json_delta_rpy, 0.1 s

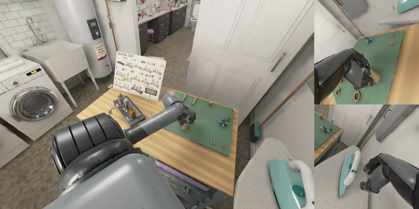R 527 -238 1109, 0 0 -100, 98 18 0, 34, tips 17 21 123, 26 72 125, 6 72 125, -15 72 121. L 497 322 958, 2 0 -100, -97 22 -2, 38, tips 17 -19 123, 26 -73 124, 6 -74 125, -13 -41 58. Base. Head 54 45. Camera 98 66 1546, 42 57 -71, 81 -59 0

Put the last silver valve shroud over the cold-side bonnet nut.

{"left": {"position": {"x": 0.4, "y": 3.8, "z": 1.9}, "grip": 0.24}}
